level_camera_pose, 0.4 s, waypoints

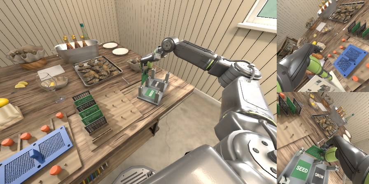R 44 362 538, -4 100 5, -87 -6 49, 0, tips 15 40 124, 24 53 126, 7 54 125, -10 43 56, -22 42 51. L -514 221 47, 0 100 1, 42 1 -91, 96, tips 15 12 123, 21 -106 124, 4 -106 125, -13 -107 122, -28 -104 102. Base. Camera 545, 0 71 71, 100 0 0
R511590385496600505413494549000t500500500i500500500m500500500r500500500l500500500 L372555262500600501542501409096t500500500i500500500m500500500r500500500l500500500 B500500500

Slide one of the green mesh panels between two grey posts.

R511593384496600505413494550000t503520492i497489495m499490495r500499500
